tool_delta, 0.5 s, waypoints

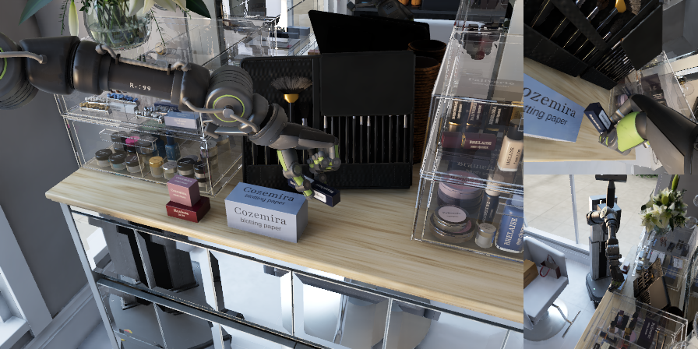R 67 412 609, 27 91 -32, 79 -2 62, 9, tips 17 32 113, 19 64 112, 6 50 65, -12 47 58, -26 45 53. Camera 522, -3 54 84, 100 6 0

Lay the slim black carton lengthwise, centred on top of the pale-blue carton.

R550473476485501468491t501513496i501493498m500500499r500500498l500500500
